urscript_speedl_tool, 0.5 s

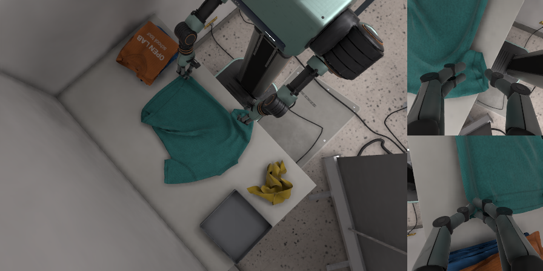R -73 1280 415, -3 92 -40, -70 -31 -65, 0, tips 0 -8 146, 12 3 148, -12 3 146. L 185 1264 235, -37 93 6, 43 12 90, 33, tips 0 26 145, 12 -25 147, -12 -24 147. Base. Camera 1322, 0 99 10, 100 0 0

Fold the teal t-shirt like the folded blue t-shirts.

speedl(in_tool([0.000, 0.000, 0.000, 0.00, 0.00, 0.00]), a=5) # right
rq_move(254) # right
set_thumb([0.000, 0.000, 0.000]) # right
set_index([0.000, 0.000, 0.000]) # right
set_middle([0.000, 0.000, 0.000]) # right
speedl(in_tool([-0.005, 0.014, 0.052, 0.07, 0.05, -0.04]), a=5) # left
rq_move(187) # left
set_thumb([0.000, 0.000, 0.000]) # left
set_index([0.000, 0.000, 0.000]) # left
set_middle([0.000, 0.000, 0.000]) # left
set_base([0.000, 0.000, 0.000])
